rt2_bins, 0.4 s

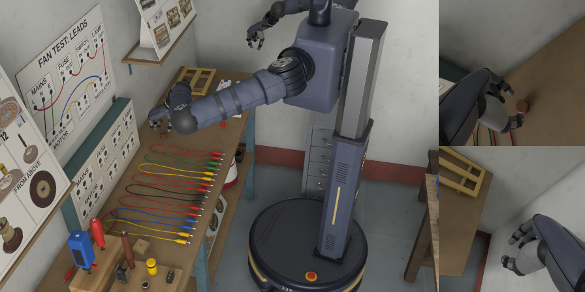R 464 -447 912, 1 0 -100, 100 -7 1, 12, tips 15 28 125, 15 66 125, 6 44 74, -10 40 66, -21 39 60. L 575 207 842, -1 0 -100, -98 -21 0, 24, tips 15 -19 124, 15 -74 126, 7 -43 74, -10 -40 66, -21 -39 60. Base. Camera -339 1420 1947, 37 -69 -63, -89 -45 -3

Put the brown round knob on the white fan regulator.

0 128 128 128 128 128 128 223 128 128 128 128 128 128 128 128 128 128 128 128 128 128 128 128 126 118 127 127 128 191 128 128 128 128 128 128 128 128 128 128 128 128 128 128 128 128 128 128
